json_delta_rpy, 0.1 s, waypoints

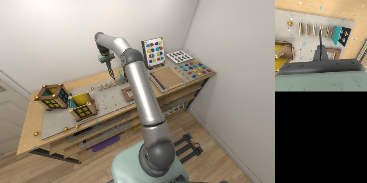R 718 19 225, 1 -4 -100, 21 -98 4, 2. Base. Camera 2 116 727, 58 -29 -76, -44 -90 0

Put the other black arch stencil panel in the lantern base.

{"arm": {"position": {"x": -37.6, "y": 79.6, "z": 28.4}, "rotation": {"roll": -3.6, "pitch": -0.5, "yaw": 23.9}, "grip": 0.00}, "base": {"forward": -0.1, "left": 0.3, "turn_left": 0.0}}
